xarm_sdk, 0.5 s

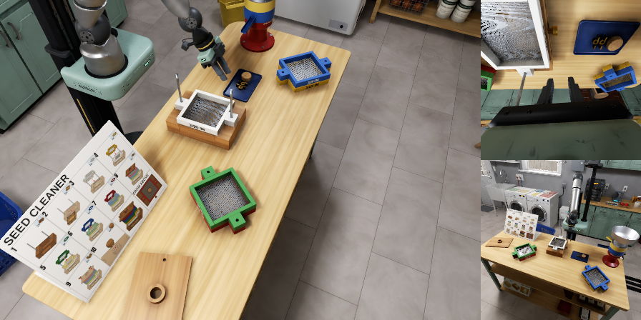R 510 87 174, 51 5 -86, -11 99 -1, 28. Base. Camera 953 -800 1052, -22 53 -82, 91 41 1
arm.set_servo_cartesian([509.5, 86.8, 173.9, -179.4, 30.9, -173.1])
arm.set_gripper_position(219)
base.move(0.0, 0.0, 0.0)

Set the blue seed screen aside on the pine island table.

arm.set_servo_cartesian([561.2, 195.8, 152.9, -179.4, 31.6, -161.6])
arm.set_gripper_position(312)
